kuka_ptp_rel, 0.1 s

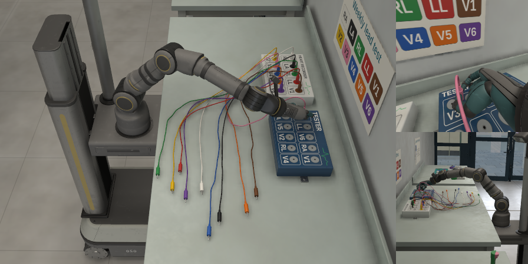R joints 12 34 -21 70 69 41 -9, 670 -153 935, 48 61 -63, 79 -62 0, 3, tips 15 28 91, 16 48 92, 5 38 53. Torso joints 358. Base. Camera 332 -1189 1917, -1 69 -72, 100 1 -1

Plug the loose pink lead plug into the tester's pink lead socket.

PTP_REL {A1 -1.37, A2 0.55, A3 -0.54, A4 -0.88, A5 -1.48, A6 -0.86, A7 1.42}
GRIP(0.0)
